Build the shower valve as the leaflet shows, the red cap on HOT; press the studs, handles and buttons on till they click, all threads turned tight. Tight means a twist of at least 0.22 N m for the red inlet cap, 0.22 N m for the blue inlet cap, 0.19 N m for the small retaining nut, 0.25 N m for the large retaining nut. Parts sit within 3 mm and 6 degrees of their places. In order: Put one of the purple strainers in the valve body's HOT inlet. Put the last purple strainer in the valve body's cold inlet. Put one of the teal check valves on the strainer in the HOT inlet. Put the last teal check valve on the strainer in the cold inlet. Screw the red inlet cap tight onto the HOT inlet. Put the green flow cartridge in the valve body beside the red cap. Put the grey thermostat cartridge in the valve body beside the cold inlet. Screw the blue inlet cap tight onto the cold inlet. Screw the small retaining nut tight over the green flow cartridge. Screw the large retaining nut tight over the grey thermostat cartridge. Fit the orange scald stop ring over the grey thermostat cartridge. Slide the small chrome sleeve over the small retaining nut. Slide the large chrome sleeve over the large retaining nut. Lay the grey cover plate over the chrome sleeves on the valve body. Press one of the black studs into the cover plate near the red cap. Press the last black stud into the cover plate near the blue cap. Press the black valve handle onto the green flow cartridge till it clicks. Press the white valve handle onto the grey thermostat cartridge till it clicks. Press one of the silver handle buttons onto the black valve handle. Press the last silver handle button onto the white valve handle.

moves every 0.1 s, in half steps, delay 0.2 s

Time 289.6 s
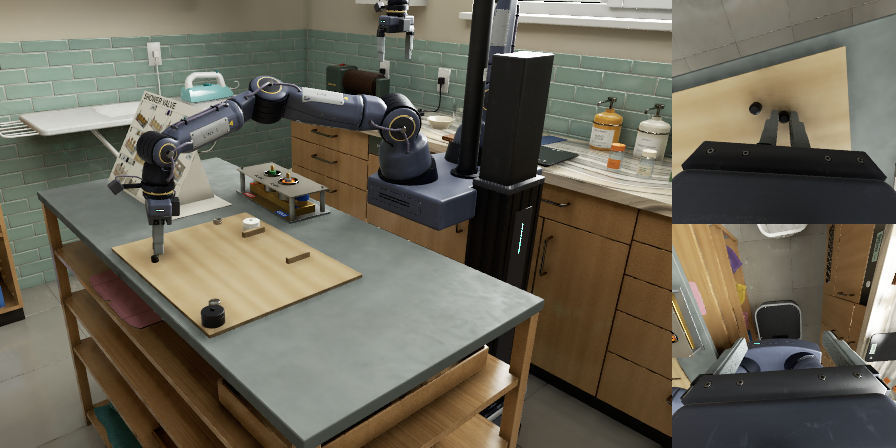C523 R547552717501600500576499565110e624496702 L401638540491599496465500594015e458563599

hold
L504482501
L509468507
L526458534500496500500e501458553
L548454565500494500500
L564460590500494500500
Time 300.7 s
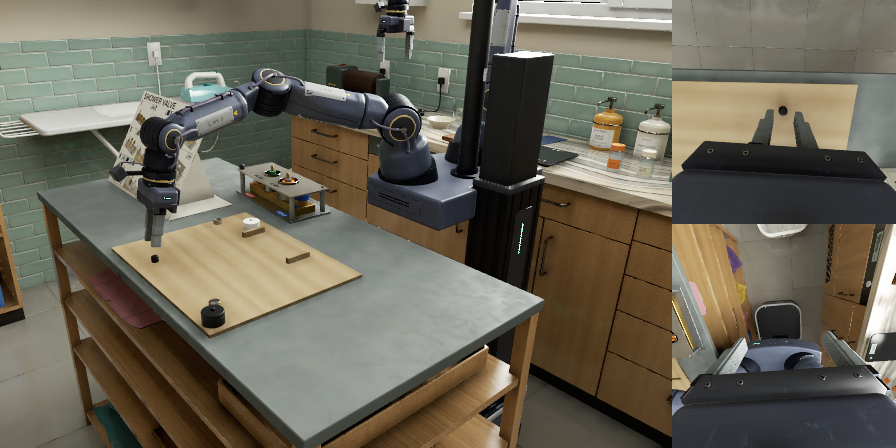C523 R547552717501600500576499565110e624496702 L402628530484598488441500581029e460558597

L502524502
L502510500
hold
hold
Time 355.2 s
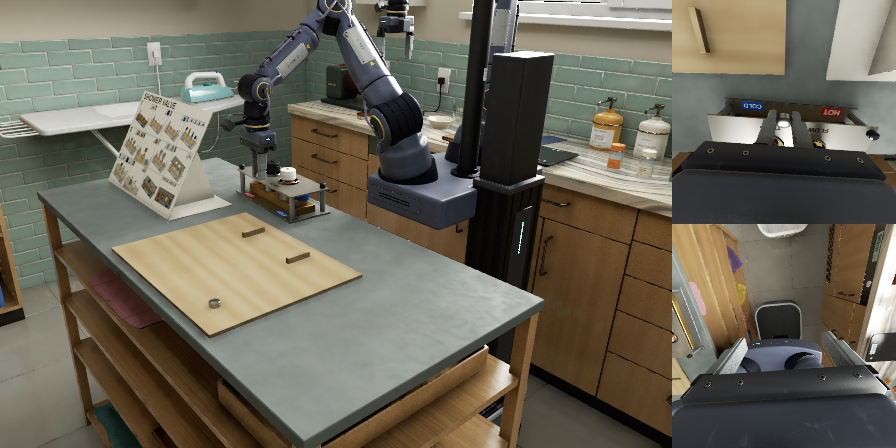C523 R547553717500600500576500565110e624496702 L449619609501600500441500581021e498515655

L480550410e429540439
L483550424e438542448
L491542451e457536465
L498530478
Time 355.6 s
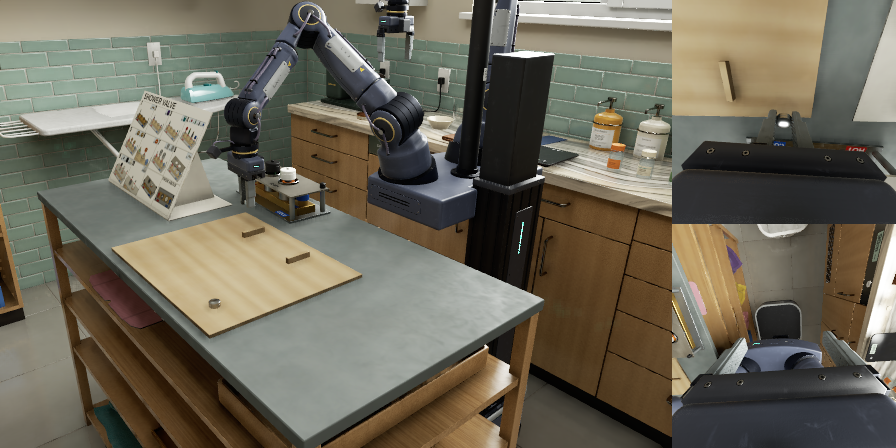C523 R547552717500600500576500565110e624496702 L444630589501600500441500581021e481522641

L501516496
hold
hold
hold
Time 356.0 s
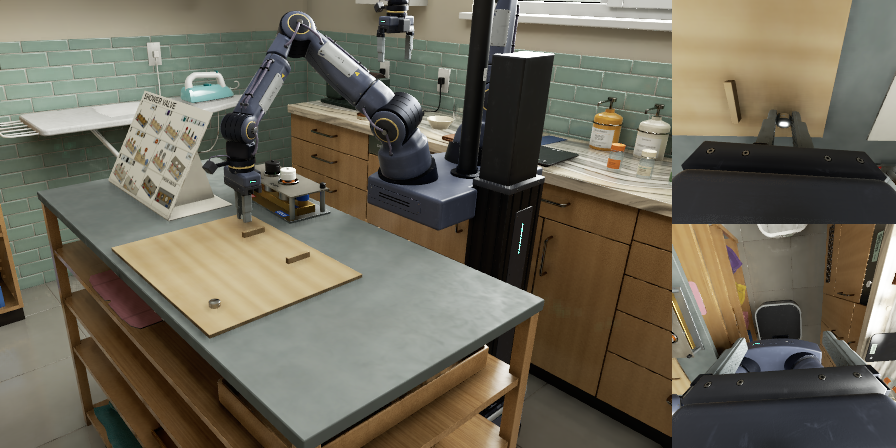C523 R547552717501600500576500565110e624496702 L443636584500600500441500581021e474528636

hold
hold
hold
L504496499
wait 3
L502502502
L502506502
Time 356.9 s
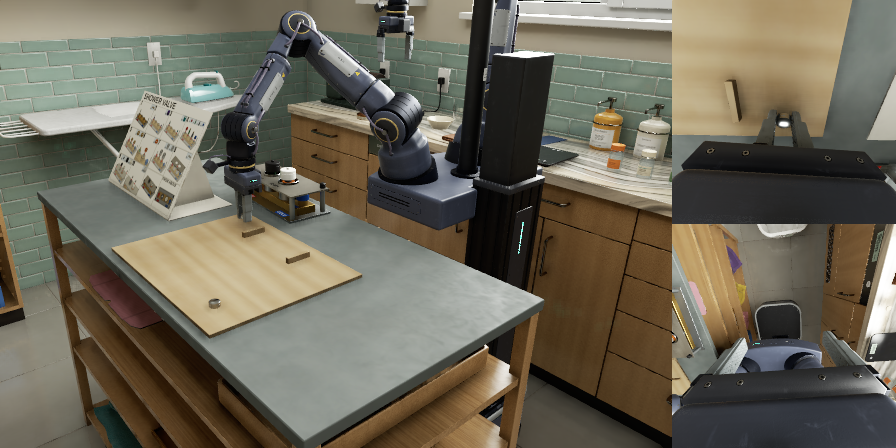C523 R547552717501600500576499565110e624496702 L443636584500600500441500581021e475527636

L502508500
L502508500
L502506500
hold
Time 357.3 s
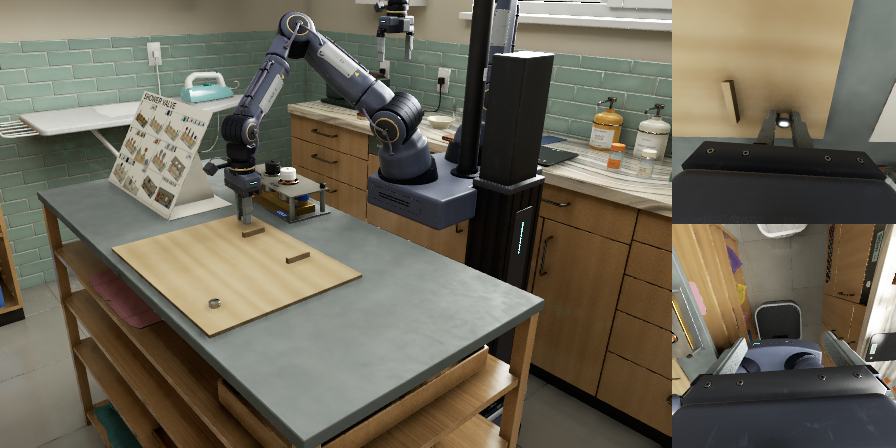C523 R547552717501600500576499565110e624496702 L443638585500600500441500581021e474528636

hold
hold
L502498500500500500513
hold
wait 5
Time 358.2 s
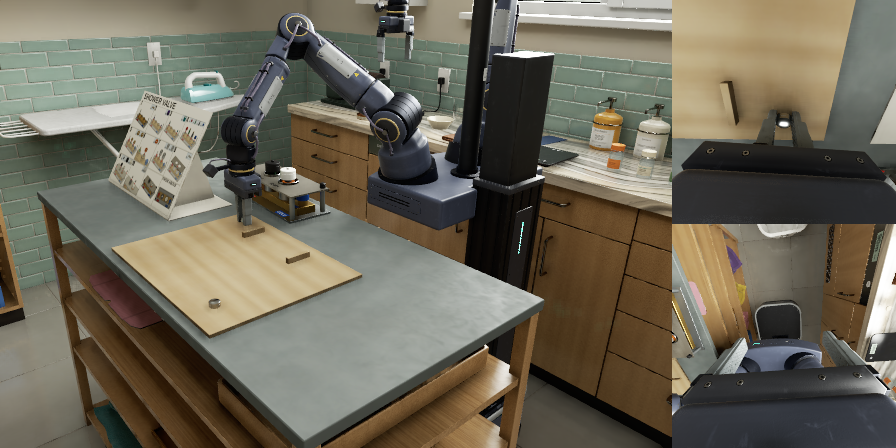C523 R547552717501600500576499565110e624496702 L443638585500600500441500581021e473529636

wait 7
L504498499
L504498501500500500477
L504498501
hold
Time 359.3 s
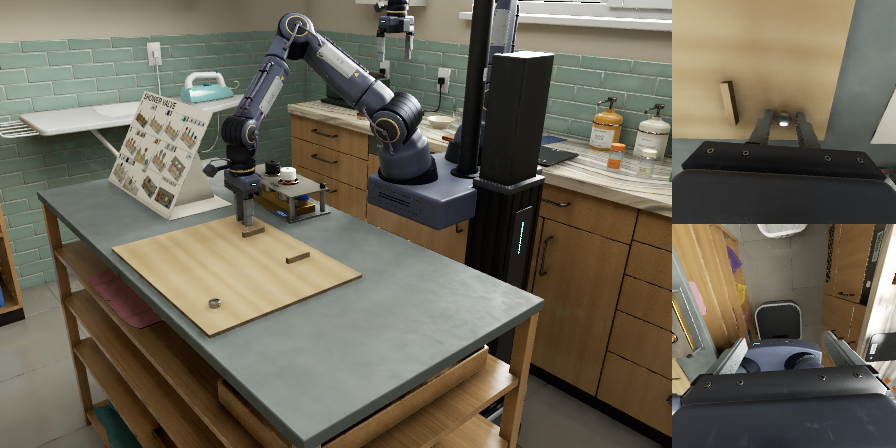C523 R547552717501600500576499565110e624496702 L443638585500600500441500581034e473529636

hold
hold
hold
hold
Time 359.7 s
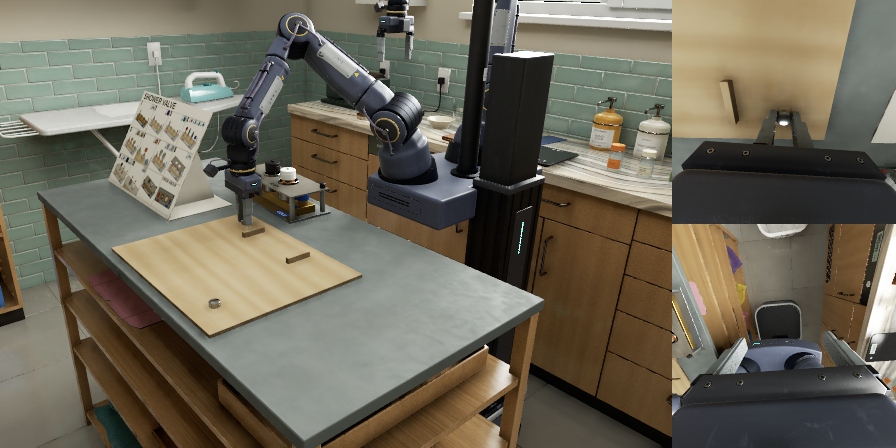C523 R547552717501600500576499565110e624496702 L443638585500600500441500581021e474529636

hold
L502484500
L503466504
L508444523
L514430546e554456539
L521430573e569454557
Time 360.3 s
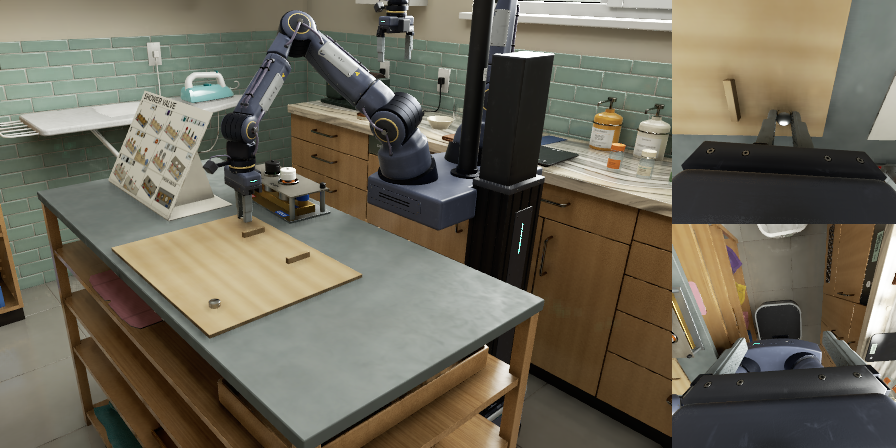C523 R547552717501600500576499565110e624496702 L443635585500600500441500581021e475527636

L525438595e578460565
L526444605e583468569
L527448609e587476568
L529450609e588486564
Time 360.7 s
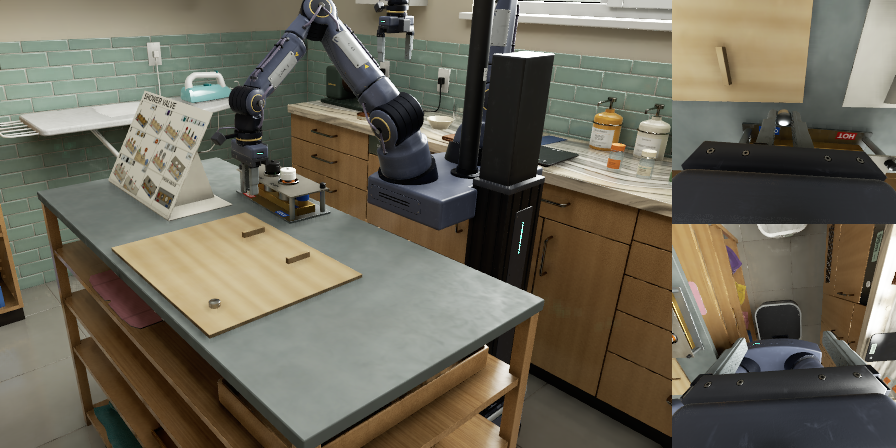C523 R547552717501600500576499565110e624496702 L447621600500600500441500581021e490517647

L529452609502498500500e590492561
L527460599e580498551
L528472589e570502543
L518496554
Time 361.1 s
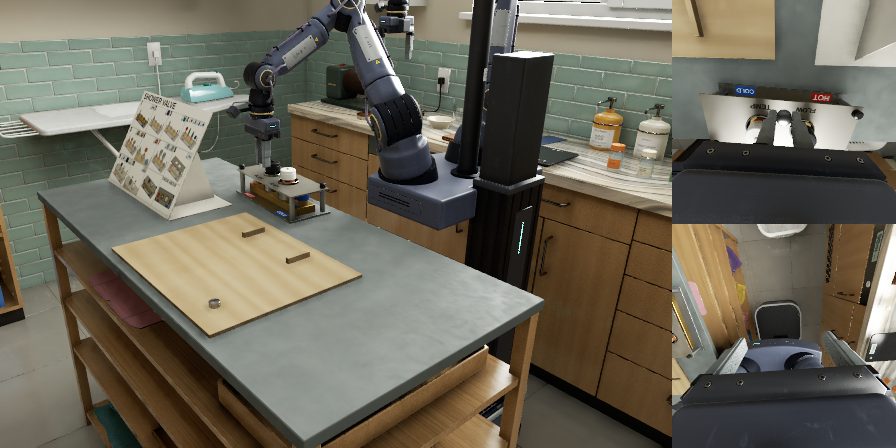C523 R547552717501600500576499565110e624496702 L452610623500600500441500580021e509513661

L508516523
L503518504
L502506500
hold
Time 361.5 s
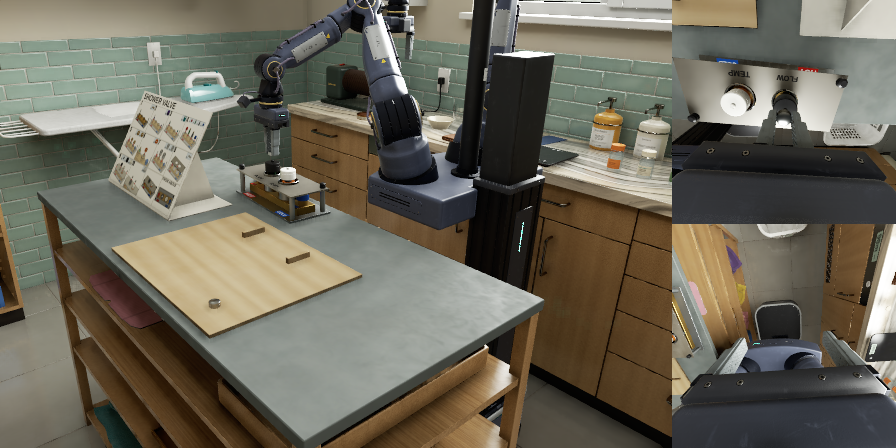C523 R547552717500600500576500565110e624496702 L456608636500600500440500580021e518514667

hold
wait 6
L500500498
hold
hold
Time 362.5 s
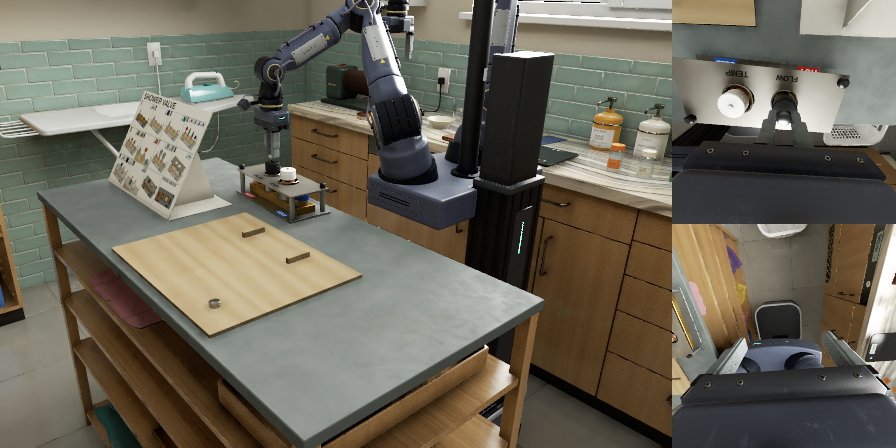C523 R547552717500600500576500565110e624496702 L456609636500600501440500580021e518514667

hold
L502500500
L502504500
L502508500
L502510500
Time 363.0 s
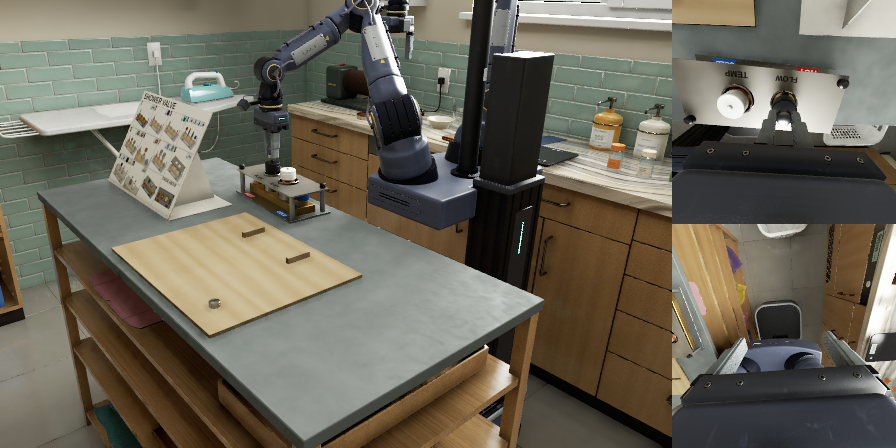C523 R547552717500600500576500565110e624496702 L456610636500600501440500580021e518514667

L502510500
L502510500
L502508500
L502508500
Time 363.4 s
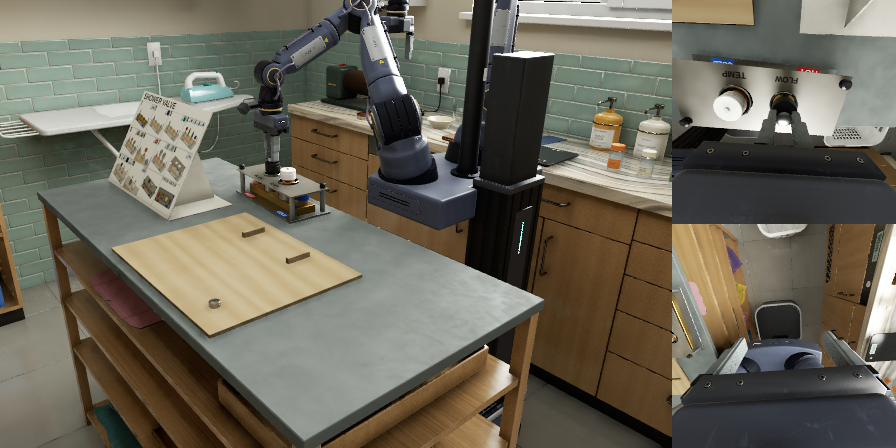C523 R547552717500600500576500565110e624496702 L456612637500600501440500580021e517515668

L502512500
L502514498
L502516498
L502500498
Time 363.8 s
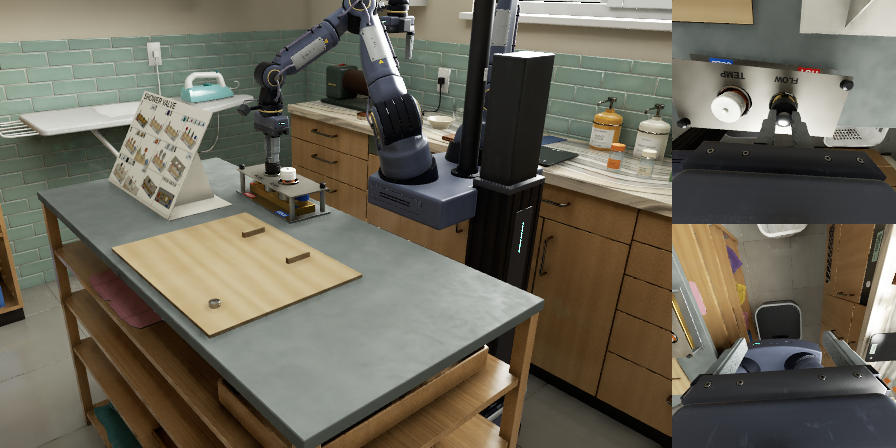C523 R547552717500600500576500565110e624496702 L456613637500600501440499580021e516515668

hold
hold
hold
hold
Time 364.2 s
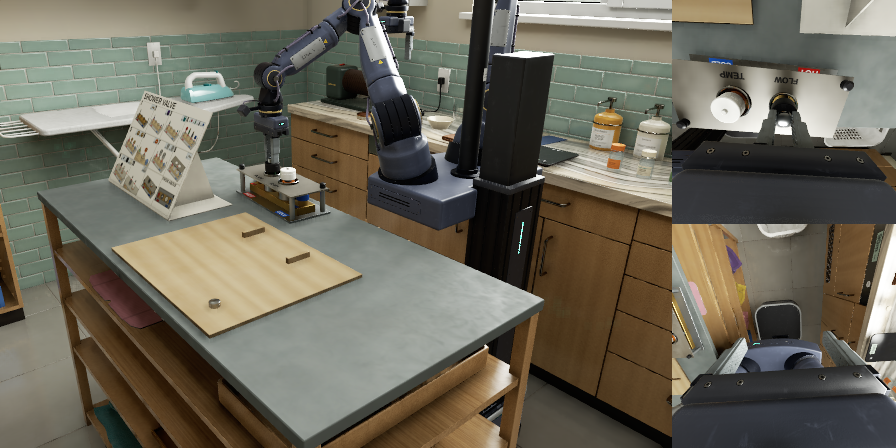C523 R547553717501600500576499565110e624496702 L456613637500600501441500580021e516515668

hold
L502494500
hold
hold
L502498500
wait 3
L502498498500500500510
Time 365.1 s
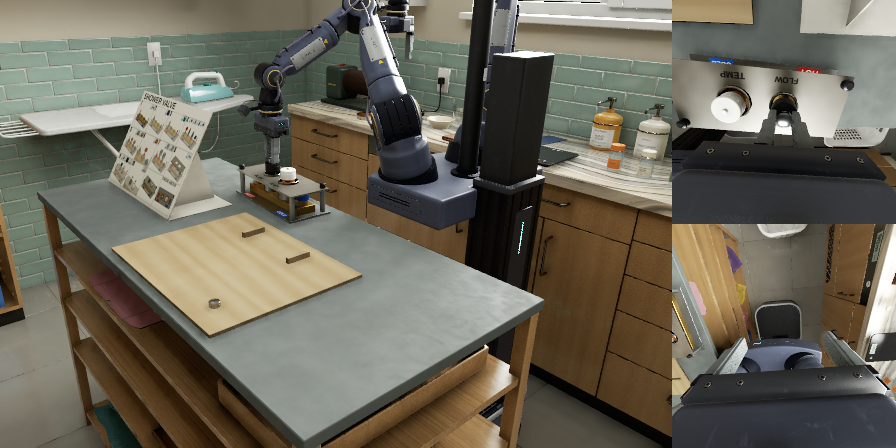C523 R547552717500600500576500565110e624496702 L456613637500600501440500580021e516515668

hold
hold
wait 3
L502498500
L502486500
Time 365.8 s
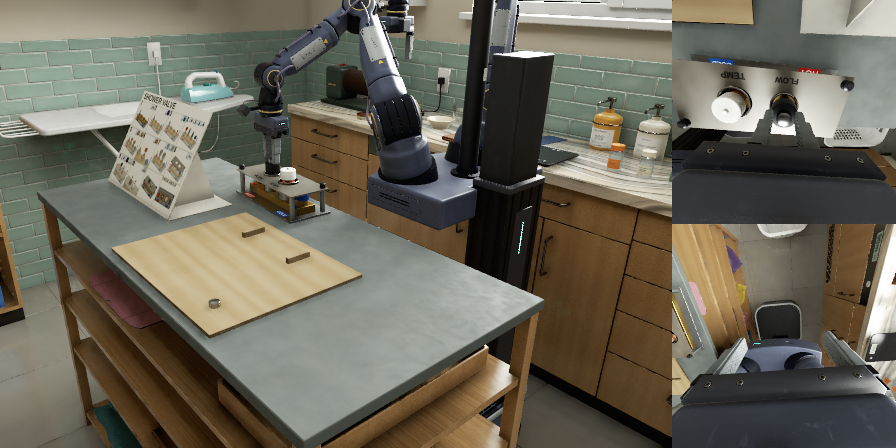C523 R547552717500600500576500565110e624496702 L456613636500600501440500580031e516515667

L502468498
L499456472
L498454440498500502500
L494470408
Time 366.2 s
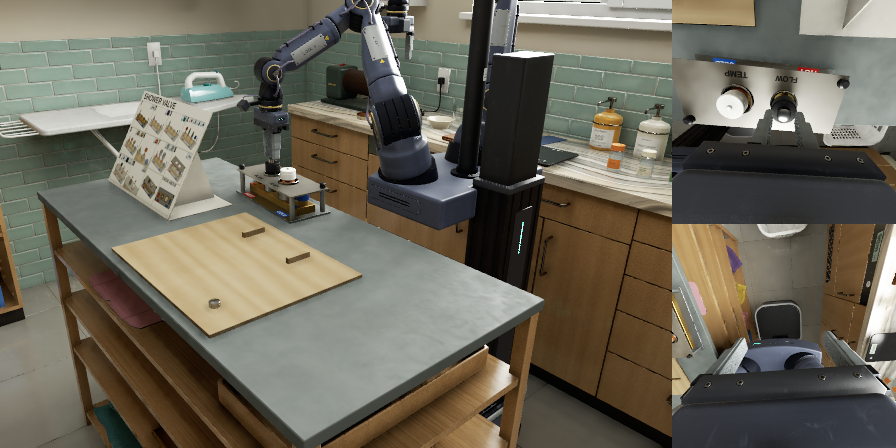C523 R547552717501600500576500565110e624496702 L456609636500600501440500580031e518514667

L493494388498502502500e455486451
L491508376497500505500e443490443
L491514376495500505500e442490435
L492516375e441492427
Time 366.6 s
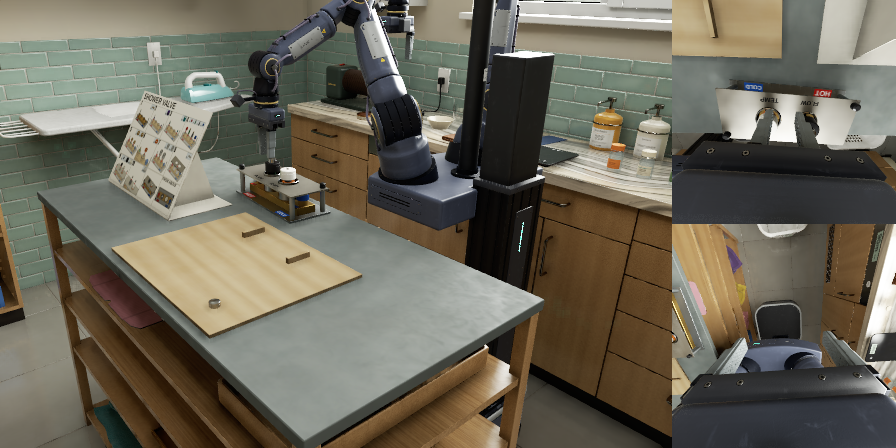C523 R547553717500600500576500565110e624496702 L454604615498600500441499581031e513509658

L492514375497500505500
L492514375497500505500
L491514378495500505503
L491514380495500505500e450514423
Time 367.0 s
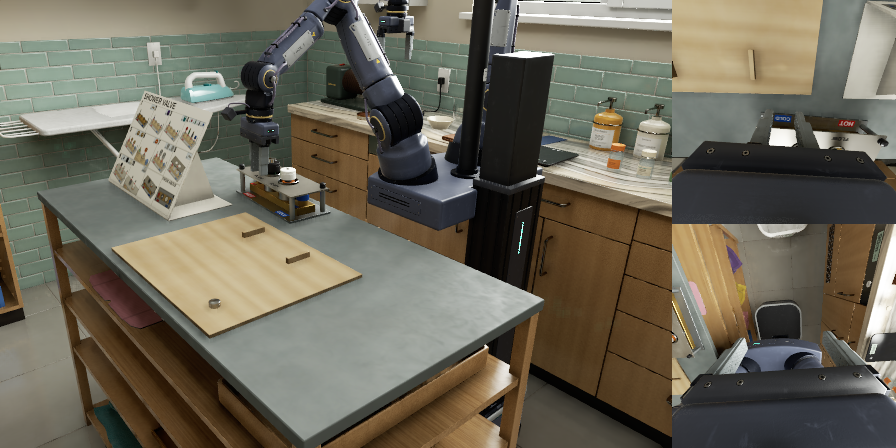C523 R547552717500600500576500565110e624496702 L452608588495600498441499581031e500507642

L493514377495500505500e448522424
L492514375497500505500e448530426
L491514376497500505500
L491514380497500505500
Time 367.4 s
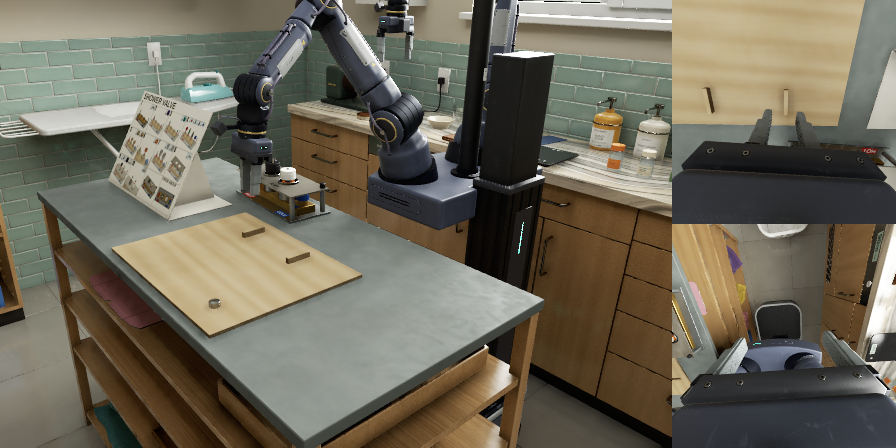C523 R547552717500600500576500565110e624496702 L450611562493600495441500581034e489510624

L493514377495500505500
L493514377495500505500
L491516380497500505503e464564421
L493516377497500505500e469572416
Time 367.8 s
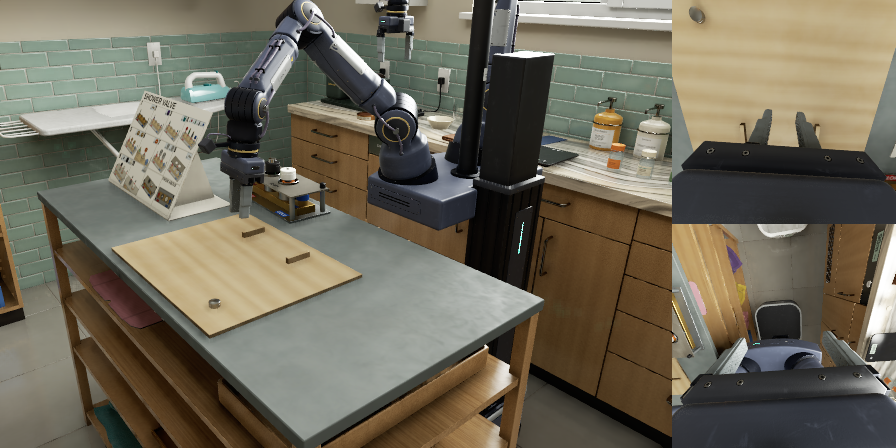C523 R547552716500600500576500565110e624496702 L448615535490599492441500581034e479520607

L493516379497500505500e481572412
L491516378497500507500e492576406
L491516380497500507500
L492522386497500505500
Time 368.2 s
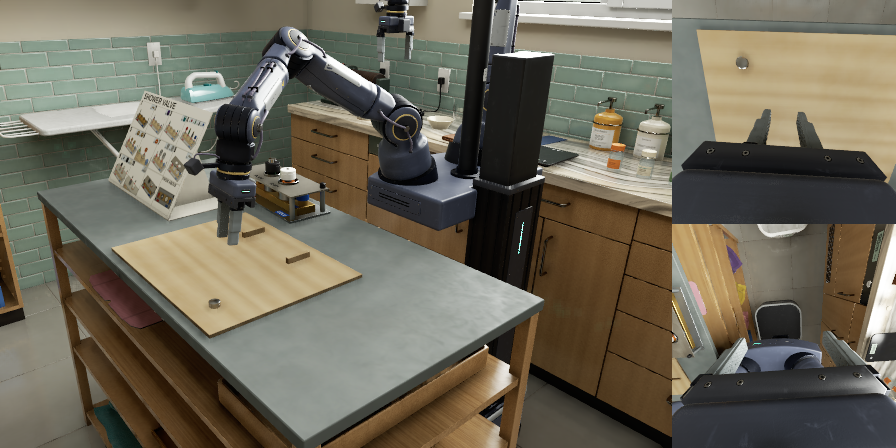C523 R547552716500600500576500565110e624496702 L446618508487599490441500581037e473534589

L492526398497500505500
L494530432
L497530470498500502500
L495520495
